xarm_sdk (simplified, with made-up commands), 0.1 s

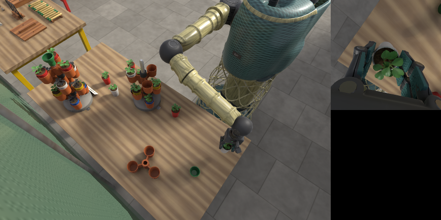R 579 329 138, 1 1 -100, 60 -80 0, 52. Base. Camera 1063 400 1129, -32 -39 -86, -78 63 0
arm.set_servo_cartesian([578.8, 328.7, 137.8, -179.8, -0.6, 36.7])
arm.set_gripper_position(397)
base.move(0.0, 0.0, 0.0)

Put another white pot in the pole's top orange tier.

arm.set_servo_cartesian([565.9, 277.5, 141.6, -179.8, -0.4, 37.2])
arm.set_gripper_position(391)
